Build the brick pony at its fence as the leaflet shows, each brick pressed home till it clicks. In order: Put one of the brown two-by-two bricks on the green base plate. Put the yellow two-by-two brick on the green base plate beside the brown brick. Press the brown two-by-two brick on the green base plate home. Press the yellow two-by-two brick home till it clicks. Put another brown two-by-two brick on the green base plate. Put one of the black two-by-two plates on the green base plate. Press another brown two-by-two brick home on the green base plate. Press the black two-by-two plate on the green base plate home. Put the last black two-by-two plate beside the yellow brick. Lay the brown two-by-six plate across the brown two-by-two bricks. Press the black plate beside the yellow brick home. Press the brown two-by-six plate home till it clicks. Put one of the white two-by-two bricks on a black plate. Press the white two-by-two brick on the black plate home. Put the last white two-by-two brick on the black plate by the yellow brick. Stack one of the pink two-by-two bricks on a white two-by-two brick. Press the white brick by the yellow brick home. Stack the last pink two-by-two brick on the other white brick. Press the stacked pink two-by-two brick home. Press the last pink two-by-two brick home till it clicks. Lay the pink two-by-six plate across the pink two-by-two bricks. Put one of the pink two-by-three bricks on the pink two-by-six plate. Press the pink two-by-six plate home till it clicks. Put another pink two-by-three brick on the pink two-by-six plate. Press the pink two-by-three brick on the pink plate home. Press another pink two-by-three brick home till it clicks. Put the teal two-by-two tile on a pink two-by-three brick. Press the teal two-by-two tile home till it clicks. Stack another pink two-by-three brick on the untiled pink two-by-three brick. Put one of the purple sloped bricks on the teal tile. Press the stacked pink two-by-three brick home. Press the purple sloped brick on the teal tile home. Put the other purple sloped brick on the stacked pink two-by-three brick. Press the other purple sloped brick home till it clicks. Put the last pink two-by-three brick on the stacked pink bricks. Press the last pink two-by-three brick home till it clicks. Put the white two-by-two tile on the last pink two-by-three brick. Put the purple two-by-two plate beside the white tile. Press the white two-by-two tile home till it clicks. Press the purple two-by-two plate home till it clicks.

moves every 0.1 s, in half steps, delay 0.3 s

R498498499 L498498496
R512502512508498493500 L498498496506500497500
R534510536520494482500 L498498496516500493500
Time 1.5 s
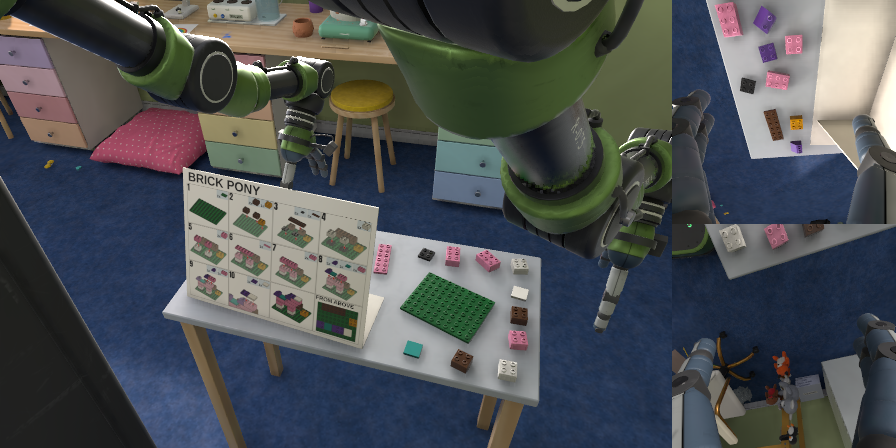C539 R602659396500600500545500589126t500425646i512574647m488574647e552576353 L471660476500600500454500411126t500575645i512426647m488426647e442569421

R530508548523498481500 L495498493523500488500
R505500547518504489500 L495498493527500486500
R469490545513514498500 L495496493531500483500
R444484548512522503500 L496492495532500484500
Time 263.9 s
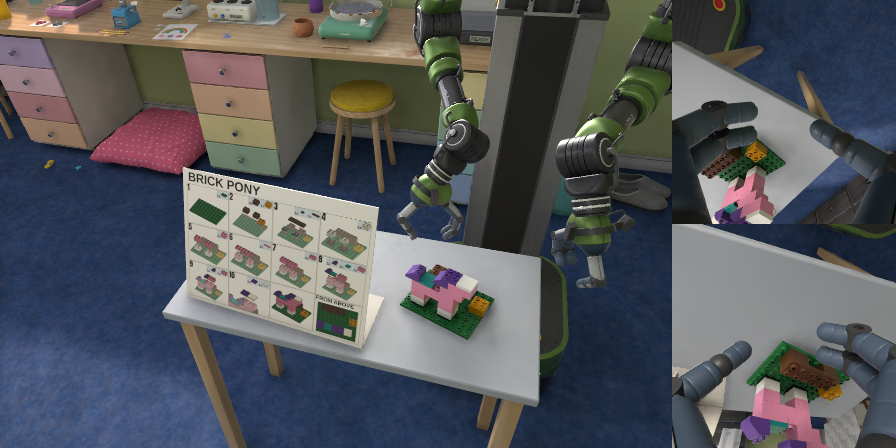C539 R541695472501598479600500505056t500463635i512536636m488535636e552607564 L602678423500600500514500401043t500530630i512471631m488470630e655610505

hold
hold
hold
hold
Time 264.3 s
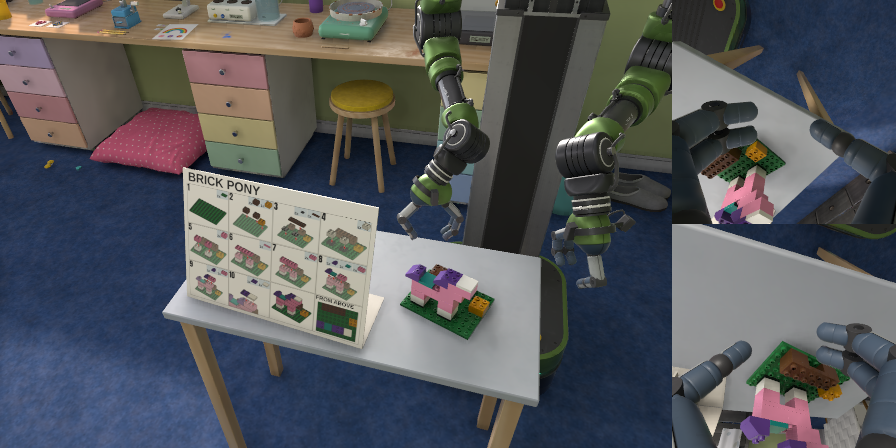C539 R541695472501598479600500505056t500463635i512536636m488535636e552607564 L602678423500600500514500401043t500530630i512471631m488470630e655610505

hold
hold
hold
hold
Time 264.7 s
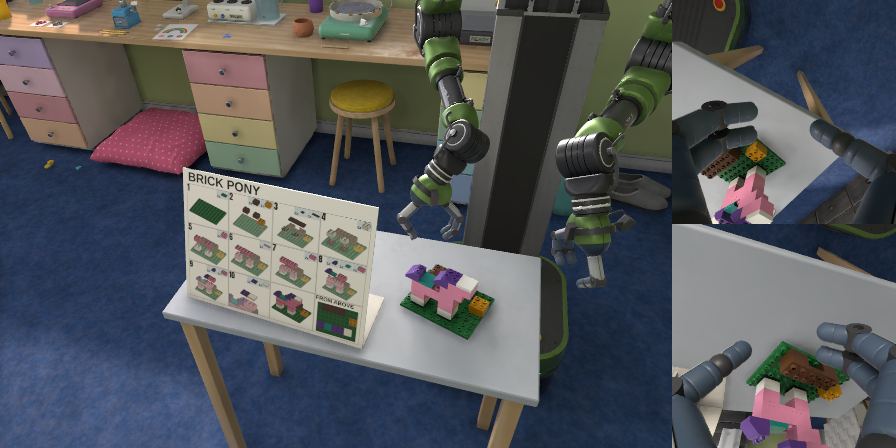C539 R541695472501598480600500505056t500463635i512536636m488535636e552607564 L602678423500600500514500401043t500530630i512471631m488470630e655610505

done
